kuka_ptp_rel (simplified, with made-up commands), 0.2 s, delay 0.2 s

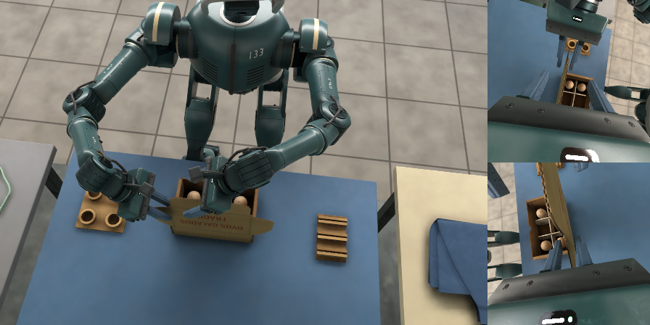R joints 89 29 -60 64 -72 93 -49, 571 -104 173, 0 63 -77, 100 -1 -1, 25. L joints 105 8 -69 48 -66 89 -41, 562 -40 255, 1 -62 -78, -100 -2 0, 75. Torso joints 242. Base. Camera 959 85 1189, -47 -2 -88, -11 99 4

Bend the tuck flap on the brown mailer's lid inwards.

R: PTP_REL {A1 -0.09, A2 -0.26, A3 -0.11, A4 -0.13, A5 -0.12, A6 -0.22, A7 0.00}
